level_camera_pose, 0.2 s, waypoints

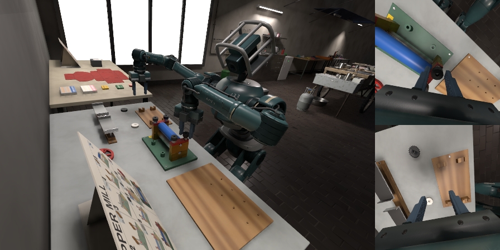R -243 363 1010, 0 100 1, 83 0 55, 55. L 37 394 646, 0 100 1, 86 0 -52, 36. Base. Camera 522, 5 48 88, 99 -11 0
R439591502500600501583500555055 L509599411500600501586500448036 B500500500

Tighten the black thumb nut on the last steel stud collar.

R439591502499600501583500556055 L509598412500600501591499542036
